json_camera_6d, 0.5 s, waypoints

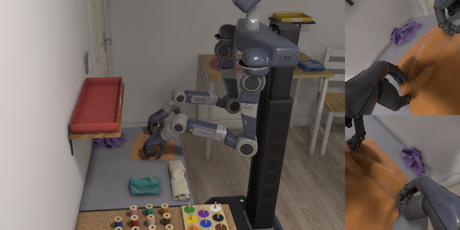R -87 100 1887, -5 90 43, -98 4 -20, 0, tips 16 42 122, 24 55 124, 5 54 123, -10 43 56, -22 42 51. L -88 189 1701, -8 88 47, 95 20 -22, 30, tips 15 -24 124, 24 -69 126, 6 -69 126, -10 -40 66, -21 -39 59. Base. Camera 942, 0 -90 -44
{"right": {"position": [-0.087, 0.100, 1.887], "rotation": [0.194, 0.435, -0.879, -0.980, 0.041, -0.196], "gripper": 0.000, "thumb": [0.016, 0.042, 0.122], "index": [0.024, 0.055, 0.124], "middle": [0.005, 0.054, 0.123], "ring": [-0.010, 0.043, 0.056], "little": [-0.022, 0.042, 0.051]}, "left": {"position": [-0.088, 0.189, 1.701], "rotation": [0.292, -0.426, 0.857, 0.953, 0.205, -0.223], "gripper": 0.030, "thumb": [0.015, -0.024, 0.124], "index": [0.024, -0.069, 0.126], "middle": [0.006, -0.069, 0.126], "ring": [-0.010, -0.040, 0.066], "little": [-0.021, -0.039, 0.059]}, "base": [0.000, 0.000, 0.000]}

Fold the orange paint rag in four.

{"right": {"position": [-0.086, 0.103, 1.888], "rotation": [0.195, 0.436, -0.879, -0.980, 0.047, -0.195], "gripper": 0.000, "thumb": [0.017, 0.055, 0.116], "index": [0.022, 0.047, 0.121], "middle": [0.005, 0.049, 0.120], "ring": [-0.010, 0.043, 0.056], "little": [-0.021, 0.042, 0.052]}, "left": {"position": [-0.088, 0.195, 1.704], "rotation": [0.303, -0.420, 0.856, 0.953, 0.147, -0.265], "gripper": 0.030, "thumb": [0.016, -0.025, 0.125], "index": [0.024, -0.069, 0.125], "middle": [0.006, -0.070, 0.126], "ring": [-0.010, -0.040, 0.066], "little": [-0.021, -0.039, 0.059]}, "base": [0.000, 0.000, 0.000]}
